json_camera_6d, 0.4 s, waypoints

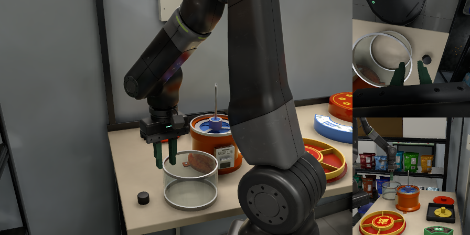R -27 112 878, 3 92 38, -88 20 -42, 26. Camera 1364, -3 -92 -38
{"arm": {"position": [-0.027, 0.112, 0.878], "rotation": [0.468, 0.328, -0.821, -0.883, 0.201, -0.423], "gripper": 0.026}}

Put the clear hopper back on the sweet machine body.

{"arm": {"position": [-0.026, 0.152, 0.894], "rotation": [0.470, 0.327, -0.820, -0.882, 0.201, -0.425], "gripper": 0.026}}
